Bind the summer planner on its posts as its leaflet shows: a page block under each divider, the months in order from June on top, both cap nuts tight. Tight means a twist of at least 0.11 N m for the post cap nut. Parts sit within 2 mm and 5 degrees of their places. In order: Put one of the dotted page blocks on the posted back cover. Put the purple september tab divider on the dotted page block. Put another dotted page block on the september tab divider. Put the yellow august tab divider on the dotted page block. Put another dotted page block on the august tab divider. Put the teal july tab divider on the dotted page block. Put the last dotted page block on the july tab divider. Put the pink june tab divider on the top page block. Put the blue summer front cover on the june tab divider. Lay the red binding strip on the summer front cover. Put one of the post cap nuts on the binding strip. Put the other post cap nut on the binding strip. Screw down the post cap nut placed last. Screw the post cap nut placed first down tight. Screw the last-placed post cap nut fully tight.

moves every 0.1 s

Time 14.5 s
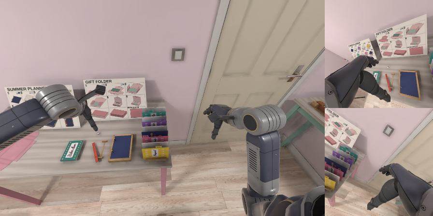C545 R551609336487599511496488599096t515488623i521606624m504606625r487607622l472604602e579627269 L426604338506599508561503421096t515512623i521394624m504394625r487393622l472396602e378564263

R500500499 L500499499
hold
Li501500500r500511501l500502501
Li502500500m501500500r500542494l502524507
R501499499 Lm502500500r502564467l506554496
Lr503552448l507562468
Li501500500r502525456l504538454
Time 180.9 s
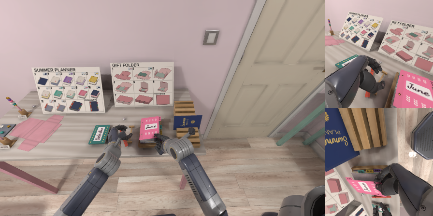C545 R494646346436520574523597493000t512542624i525553625m501553625r490543556l478542551e551635245 L455645351543564564576513436030t515476624i524431625m507430625r490460566l479461560e416628233

R499500499498500495500
R498497499497500492500
R498495500497500492500i497487494m502486492
R498495500498501493500
R499496499499501495500
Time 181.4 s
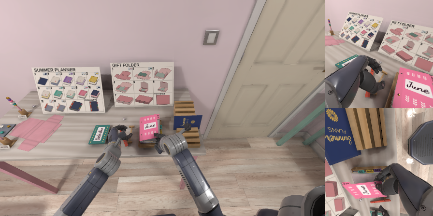C545 R493645346440532574535593489000t512544623i525552625m508554626r490543556l478542551e547635249 L455645351543564564576513436030t515476624i524431625m507430625r490460566l479461560e416628232

R500498499499500497500t502526487m497483491
Ri496489495m496482490
R500499499
hold
Rt504526487i497487494
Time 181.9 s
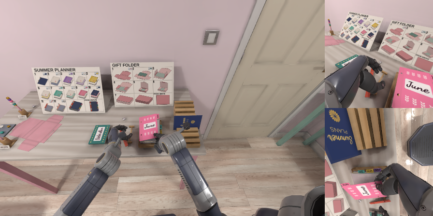C545 R493645346441533573537592488000t511544623i523553625m507554626r490543556l478542551e546635251 L455645351543564564576513436030t515476624i524431625m507430625r490460566l479461560e416628233

hold
hold
R501499499499501502500t505524488i497489495m498484491
R502498500497501503500t504521491i497491496m498486492
R503497500497501504500t504519492i498492497
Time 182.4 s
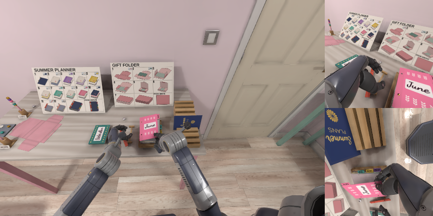C545 R494644346440533573534593485000t511543623i523553625m504554626r490543556l478542551e545635251 L455645351543564564576513436030t515476624i524431625m507430625r490460566l479461560e416628233

R503498500497502504500t504517493i498492497
R504498500497502504500t505516494m504490495
R503497499497501504500m505492496
Rt504515494i498492497
Rm500490494
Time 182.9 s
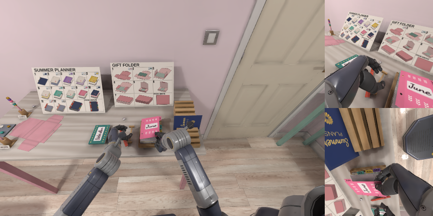C545 R495643346440533573528594480000t513542624i524553625m507554626r490543556l478542551e545635252 L455645351543564564576513436030t515476624i524431625m507430625r490460566l479461560e416628233

Rt502514494
hold
Rt502514495
Ri499493497
hold
hold
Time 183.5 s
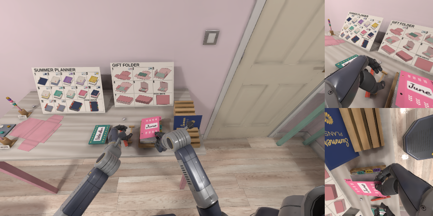C545 R495643346440533573528594480000t514542624i524553625m507553625r490543556l478542551e545635252 L455645351543564564576513436030t515476624i524431625m507430625r490460566l479461560e416628233

R500500500501502500500
R499500500503503500500
R499501499503501500500
R501503499503500500500
R501504499503500500500t503514495
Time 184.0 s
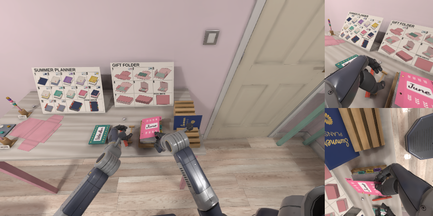C545 R494644346441530575527595483000t514542624i524553625m507553625r490543556l478542551e546635250 L455645351543564564576513436030t515476624i524431625m507430625r490460566l479461560e416628233

R501503498503500500500
R501502499502500499500
R500502499500500497500
R499500499499500495500
R499499499499500494500
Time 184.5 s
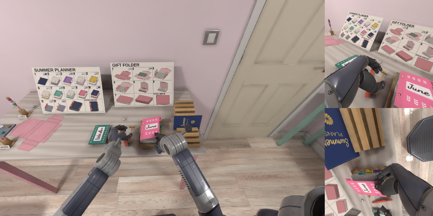C545 R494645346443531576532594485000t514542624i525553625m507553625r490543556l478542551e546635250 L455645351543564564576513436030t515476624i524431625m507430625r490460566l479461560e416628233

R498497500500500493500
R498496500500500492500t504515494
R499497499499500495500
hold
hold
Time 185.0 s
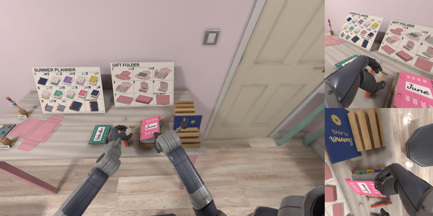C545 R493645346446537575541590484000t515542624i525553625m507553625r490543556l478542551e543634253 L455645351543564564576513436030t515476624i524431625m507430625r490460566l479461560e416628233

hold
hold
R500498500495502495500t502507498i499496499m499495498
R499497500489503490500t500500501i500499500m500499500
R499499499486504488500t500498500i500501500m500501500
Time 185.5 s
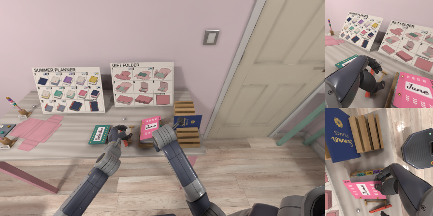C545 R493645346452550572548583474000t515541625i525554626m507554626r490543556l478542551e538633257 L455645351543564564576513436030t515476624i524431625m507430625r490460566l479461560e416628233

R501502498487504488500t500498499i500503499m500503499
R503502496488504490500t500497499i500505500m500504499
R505503493490504491500t500495500i500505500m500505500r500499502l500499501
R508502489493502493500t500495500i499504500r500500504l501497503e490496501
R511498486496500496500m499502500r500499505l501498505e494500493
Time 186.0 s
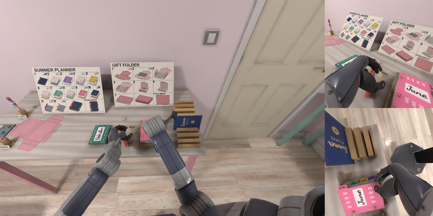C545 R497647342467570563559568457010t514535624i524560625m507560626r490543559l478539553e530629264 L455645351543564564576513436030t515476624i524431625m507430625r490460566l479461560e416628232

R513485488501494497500i499500500r500499503l501499503e501503493
R514473492506488497500r500497504l500500502
R515468494507485497500r500498503l500500502
R515468495507484496500r500498503
R515470496508484496500r500500502
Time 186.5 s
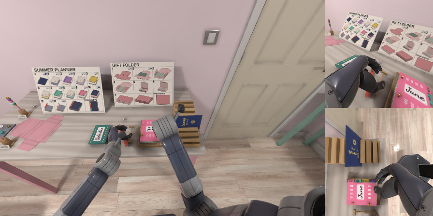C545 R504632339455566561572567480011t514534624i524560625m506560625r490539564l478539557e532631262 L455645351543564564576513436030t515476624i524431625m507430625r490460566l479461560e416628233

R517473497508485496500r500500502l501500502
R519478499508485496500
R521482502508484496500
R523486505508484497500l500500501
R525489506508485497500l500500501
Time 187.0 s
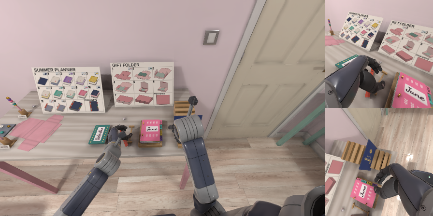C545 R514621340442560555577563513011t514534624i524560625m506560625r490540566l479539559e538632261 L455645351543564564576513436030t515476624i524431625m507430625r490460566l479461560e416628233

R527492507508485496500
R528495508508484496500
R529498510508484496500
R530499511508485496500
R531499511508485497500
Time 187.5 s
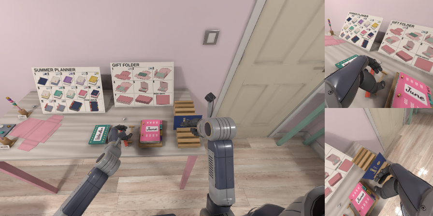C545 R530619345431557544573553544011t514534624i524560625m506560625r490540566l479539559e545634258 L455645351543564564576513436030t515476624i524431625m507430625r490460566l479461560e416628233

R530499511507485497500
R530500512507484496500
R530500512508484496500
R530500511508485496500
R530499511508485496500
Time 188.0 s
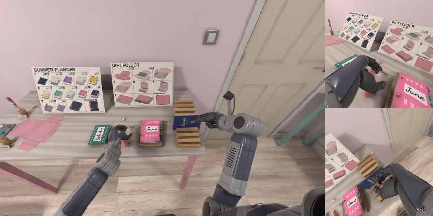C545 R546619352424557530558540571011t514534624i524560625m506560625r490540566l479539559e547633263 L455645351543564564576513436030t515476624i524431625m507430625r490460566l479461560e416628233

R529499511508484496500
R528500512508484496500
R527502512508485496500
R525503512508485496500
R520505512508485496500
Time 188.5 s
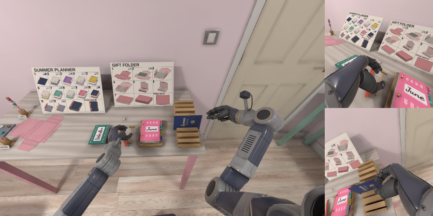C545 R559620358421559517538526589011t514534624i524560625m506560625r490540566l479539559e552629275 L455645351543564564576513436030t515476624i524431625m507430625r490460566l479461560e416628232

R516508513508485496500
R509514514508484496500
R503518515508485496500
R497521514507486496500
R494520512506488497500
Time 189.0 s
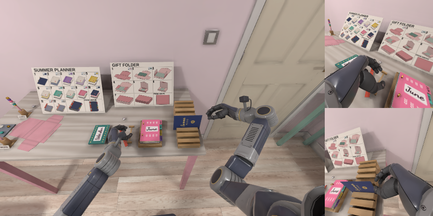C545 R563630366422563501509510599011t514534624i524560625m506560625r490540566l479539559e557625283 L454645350543564564576513436030t515476624i524431625m507430625r490460566l479461560e416628232

R495514508504492498500
R498508504503496498500
hold
hold
hold
hold
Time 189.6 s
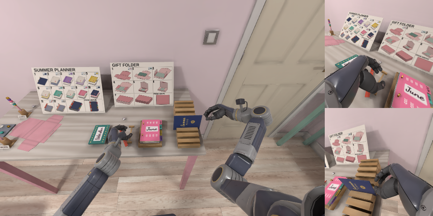C545 R562633368424565498503506600011t514534624i524560625m506560625r490540566l479539559e558624284 L454645350543564564576513436030t515476624i524431625m507430625r490460566l479461560e416628232

hold
R492500499
R484500498
R482500498
R484500498
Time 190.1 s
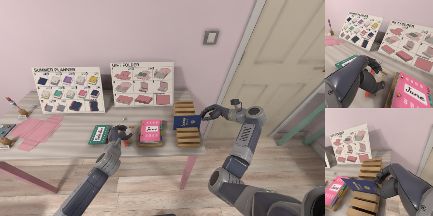C545 R556634367424565499504506600011t514534624i524560625m506560625r490540566l479539559e556626282 L455645350543564564576513436030t515476624i524431625m507430625r490460566l479461560e416628232

R487500499
R490500499
R494499499
hold
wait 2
Rt501503500i500495500m500495500
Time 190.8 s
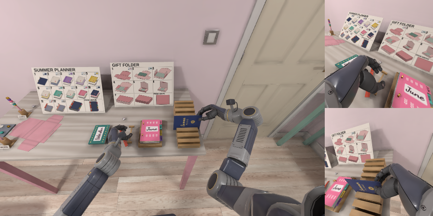C545 R552634367424565499503506600011t514534624i524560625m506560625r490540566l479539559e554627280 L455645350543564564576513436030t515476624i524431625m507430625r490460566l479461560e416628232

hold
Rt500503501i500495500m500495500
Rt500503501i500494500m500495500
Rt500503500m500495500
Rt500506500
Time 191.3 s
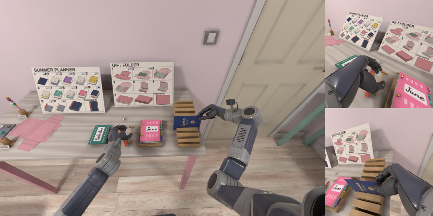C545 R552634367424565499503506600000t515537625i524552626m506552626r490540566l479539559e554627280 L455645350543564564576513436030t515476624i524431625m507430625r490460566l479461560e416628232

R500498499t501506498i499497499m500499499
R500496499t501515495i498494497m499496497r500501498l500501498
R500496499t502521490i497490495m499491494r500500497l501500497
Rt502521490l501500497
Rt503521491i497488495m499490494r500500497l501501498
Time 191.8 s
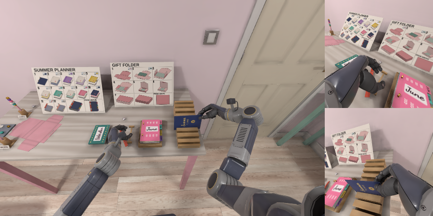C545 R552633367424565499504506600000t515540624i524552625m506552625r490540562l479540556e554626281 L455645350543564564576513436030t515476624i524431625m507430625r490460566l479461560e416628232

Rm499490495r500500497l501500498
Ri497489496l500500498
R500492500r500500497l500500498
R500481500
R500468501r500501497l500501498
R499457503
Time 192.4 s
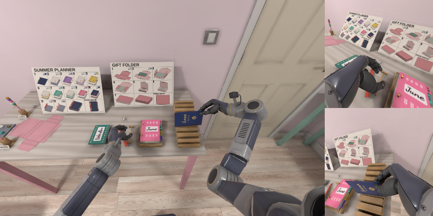C545 R552622368424565499504506600000t515540624i524551626m506552625r490540558l479540553e554625284 L454645350543564564576513436030t515476624i524431625m507430625r490460566l479461560e416628232

R499451504
R499450504r500501499l500501498
R494458501497503502500
R486472496493508506500
R480487492491512509500r499501499
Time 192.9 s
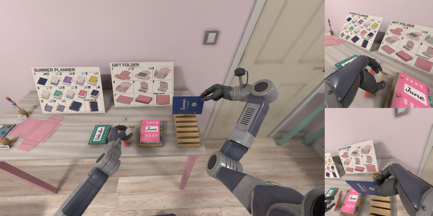C545 R548601369420560501511514598000t515540624i524551626m506552625r490541557l478541551e554618294 L454645350543564564576513436030t515476624i524431625m507430625r490460566l479461560e416628232

R479498489491513510500
R479505488491513509500
R479508489491513509500
R479509489491512510500
R479508489490512510500
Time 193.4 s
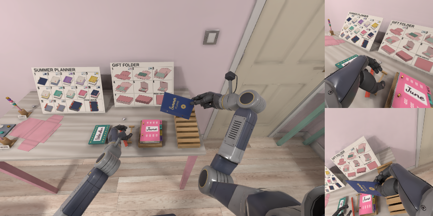C545 R536604364412546512531534589000t515540624i524551626m506552625r490542556l478542551e546624284 L455645350543564564576513436030t515476624i524431625m507430625r490460566l479461560e416628232

R479508488490512509500
R479508488491513509500
R479508488491513509500
R479507489490512509500
R478507489490512509500
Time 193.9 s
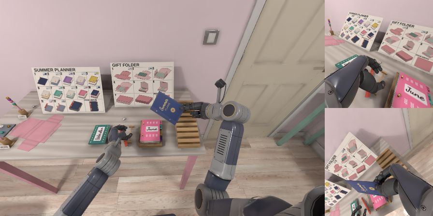C545 R524608358410535527543556571000t515540624i524551626m506552625r490542556l478542551e542630272 L455645351543564564576513436030t515476624i524431625m507430625r490460566l479461560e416628232

R478508488491513509500
R479508488491513510500
R479507488490512510500
R478508488490512509500
R478508489491513509500
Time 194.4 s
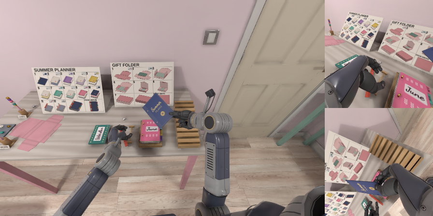C545 R512613353414526543546575548000t515540624i524551626m506552625r490542556l478542551e541633261 L455645351543564564576513436030t515476624i524431625m507430625r490460566l479461560e416628232

R478508489491513509500i496489495m500491496r500501499
R479508488490513509500
R479510488490513510500
R480512489491513510500
R481515490491512509500
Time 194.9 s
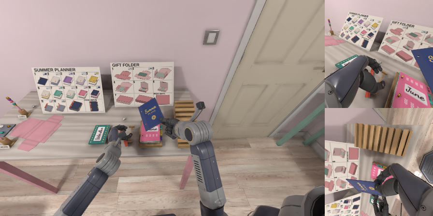C545 R500618348423520560540589522000t515539624i522551625m507552625r490543556l478542551e542634254 L455645351543564564576513436030t515476624i524431625m507430625r490460566l479461560e416628233

R482519490490512509500
R485524492490513509500
R490532494491512509500
R495536495493510508500
R498537497494508506500
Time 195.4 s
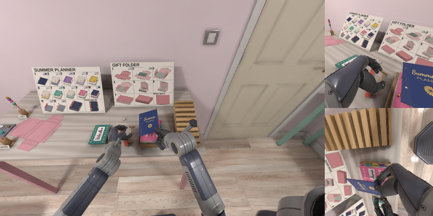C545 R495635345434520572528596499000t515539624i522551625m507552625r490543556l478542551e547635247 L455645351543564564576513436030t515476624i524431625m507430625r490460566l479461560e416628233

R500529498495506504500
R500517498497504503500
R500508499
hold
hold
